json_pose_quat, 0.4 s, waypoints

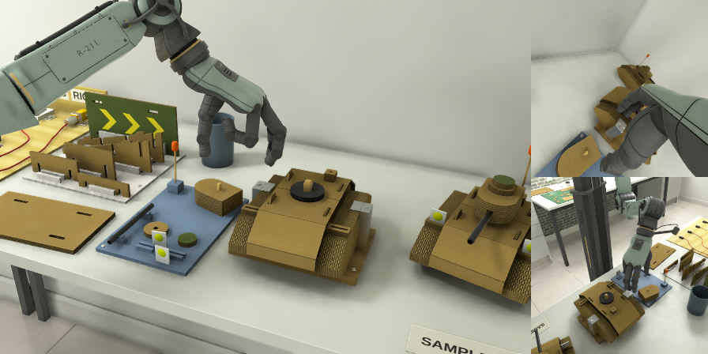R 431 -505 973, 1 0 -100, -12 -99 0, 93, tips 19 0 149, 31 112 150, 9 113 150, -13 48 79. Camera -388 -559 1354, 88 1 -47, 2 -100 2
{"arm": {"position": [0.431, -0.505, 0.973], "rotation": [0.001, 0.998, -0.062, 0.003], "gripper": 0.093, "thumb": [0.019, 0.000, 0.149], "index": [0.031, 0.112, 0.150], "middle": [0.009, 0.113, 0.150], "ring": [-0.013, 0.048, 0.079]}}

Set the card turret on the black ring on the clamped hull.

{"arm": {"position": [0.460, -0.465, 0.937], "rotation": [0.001, 0.956, -0.295, -0.001], "index": [0.031, 0.112, 0.149]}}
